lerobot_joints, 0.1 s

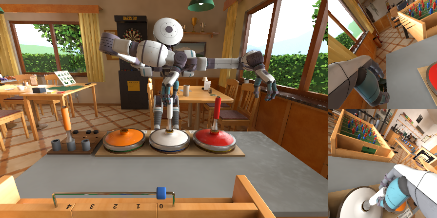R joints 136 24 -104 113 -108 99 -51, 680 3 287, 0 2 -100, 76 -65 -1, 23, tips 23 36 153, 31 79 155, 6 79 155. L joints 112 93 -78 116 66 -68 47, 625 571 301, -1 1 -100, -94 -34 1, 50, tips 22 -23 153, 30 -93 154, 6 -93 154. Torso joints 405. Base. Camera 1563 -43 505, -96 1 -29, 1 100 1
{"right_j1.pos": 135.8, "right_j2.pos": 23.5, "right_j3.pos": -104.5, "right_j4.pos": 113.3, "right_j5.pos": -108.4, "right_j6.pos": 99.3, "right_j7.pos": -51.2, "right_grip.pos": 19, "right_thumb_x.pos": 23.1, "right_thumb_y.pos": 36.3, "right_thumb_z.pos": 152.7, "right_index_x.pos": 30.9, "right_index_y.pos": 79.0, "right_index_z.pos": 154.9, "right_middle_x.pos": 5.9, "right_middle_y.pos": 79.5, "right_middle_z.pos": 154.5, "left_j1.pos": 112.0, "left_j2.pos": 92.9, "left_j3.pos": -77.6, "left_j4.pos": 116.1, "left_j5.pos": 65.9, "left_j6.pos": -68.2, "left_j7.pos": 47.4, "left_grip.pos": 42, "left_thumb_x.pos": 21.9, "left_thumb_y.pos": -23.3, "left_thumb_z.pos": 153.1, "left_index_x.pos": 29.7, "left_index_y.pos": -93.4, "left_index_z.pos": 154.4, "left_middle_x.pos": 5.9, "left_middle_y.pos": -93.4, "left_middle_z.pos": 154.5, "t1.pos": 405.2, "forward.pos": 0.0, "left.pos": 0.0, "turn_left.pos": 0.0}

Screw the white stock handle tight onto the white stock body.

{"right_j1.pos": 142.3, "right_j2.pos": 15.2, "right_j3.pos": -112.7, "right_j4.pos": 104.0, "right_j5.pos": -88.8, "right_j6.pos": 102.5, "right_j7.pos": -27.3, "right_grip.pos": 6, "right_thumb_x.pos": 22.3, "right_thumb_y.pos": 48.8, "right_thumb_z.pos": 149.3, "right_index_x.pos": 29.9, "right_index_y.pos": 67.5, "right_index_z.pos": 151.9, "right_middle_x.pos": 6.3, "right_middle_y.pos": 73.9, "right_middle_z.pos": 152.5, "left_j1.pos": 112.1, "left_j2.pos": 93.2, "left_j3.pos": -77.6, "left_j4.pos": 116.3, "left_j5.pos": 65.9, "left_j6.pos": -68.1, "left_j7.pos": 47.5, "left_grip.pos": 42, "left_thumb_x.pos": 21.8, "left_thumb_y.pos": -22.8, "left_thumb_z.pos": 153.0, "left_index_x.pos": 29.7, "left_index_y.pos": -93.6, "left_index_z.pos": 154.1, "left_middle_x.pos": 5.8, "left_middle_y.pos": -93.9, "left_middle_z.pos": 154.0, "t1.pos": 405.2, "forward.pos": 0.1, "left.pos": -0.2, "turn_left.pos": 0.0}
